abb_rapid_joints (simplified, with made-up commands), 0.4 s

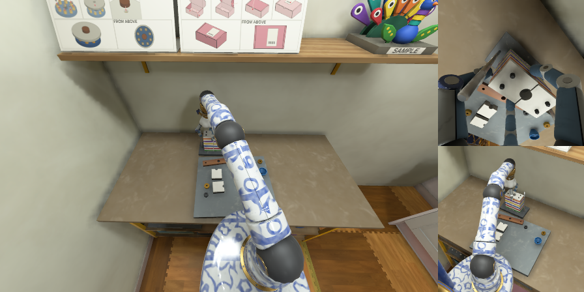R joints -25 60 -12 46 13 71 94, 663 229 149, 5 4 -100, 19 -98 -3, 72, tips 0 -43 146, 39 20 146, -39 21 146. Torso joints 574. Base. Camera 19 152 776, 66 1 -75, 1 -100 0
MoveAbsJ [-25.0,60.2,-12.4,46.0,12.9,71.5,94.2], v10, fine, tool0;
g_MoveTo 71.7;
Set_thumb [0.0,-43.0,146.0];
Set_index [39.1,20.1,146.1];
Set_middle [-39.1,21.4,146.4];
Set_torso [574.5];
Set_base [0.0,0.0,0.0];

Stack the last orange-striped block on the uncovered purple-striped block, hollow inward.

MoveAbsJ [-24.2,54.0,-12.6,46.2,12.2,77.9,92.6], v200, fine, tool0;
g_MoveTo 78.4;
Set_thumb [0.0,-47.7,146.5];
Set_index [42.1,23.1,146.1];
Set_middle [-42.1,23.4,146.4];
